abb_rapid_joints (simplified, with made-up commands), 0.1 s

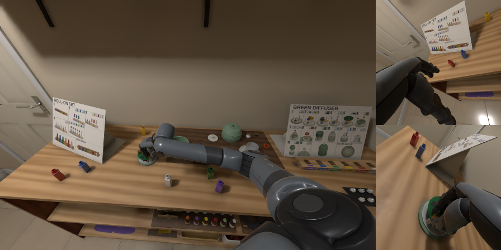R joints 39 38 -49 101 42 -56 19, 610 -36 64, 5 5 -100, 76 64 7, 9, tips 16 33 123, 24 58 125, 6 59 124, -14 42 57. L joints -6 57 37 135 67 -99 20, 426 428 292, 0 1 -100, -100 0 0, 96, tips 17 13 122, 29 -106 123, 6 -107 125, -18 -107 121. Torso joints 704. Base. Head -25 38. Camera 127 -37 612, 71 -33 -62, -43 -90 0
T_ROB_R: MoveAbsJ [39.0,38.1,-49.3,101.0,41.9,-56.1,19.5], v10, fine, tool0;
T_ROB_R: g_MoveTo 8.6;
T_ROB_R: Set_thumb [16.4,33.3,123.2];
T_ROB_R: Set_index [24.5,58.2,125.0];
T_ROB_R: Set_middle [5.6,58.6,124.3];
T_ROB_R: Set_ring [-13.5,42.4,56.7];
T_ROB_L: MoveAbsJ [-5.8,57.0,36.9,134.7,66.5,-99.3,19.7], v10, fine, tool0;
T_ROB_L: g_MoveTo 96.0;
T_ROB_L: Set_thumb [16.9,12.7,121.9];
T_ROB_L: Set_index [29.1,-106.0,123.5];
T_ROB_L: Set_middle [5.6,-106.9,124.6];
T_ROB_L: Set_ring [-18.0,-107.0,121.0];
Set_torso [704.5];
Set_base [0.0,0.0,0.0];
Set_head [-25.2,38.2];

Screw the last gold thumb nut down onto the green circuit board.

T_ROB_R: MoveAbsJ [34.8,30.0,-49.3,100.8,16.6,-68.5,47.6], v400, fine, tool0;
T_ROB_R: g_MoveTo 0.0;
T_ROB_R: Set_thumb [18.2,45.2,120.1];
T_ROB_R: Set_index [23.5,50.7,122.6];
T_ROB_R: Set_middle [5.6,54.7,123.0];
T_ROB_R: Set_ring [-13.3,42.1,56.9];
T_ROB_L: MoveAbsJ [-5.7,57.1,36.7,134.5,66.5,-99.2,19.6], v10, fine, tool0;
Set_base [-0.1,0.0,0.0];
Set_head [-25.1,38.2];
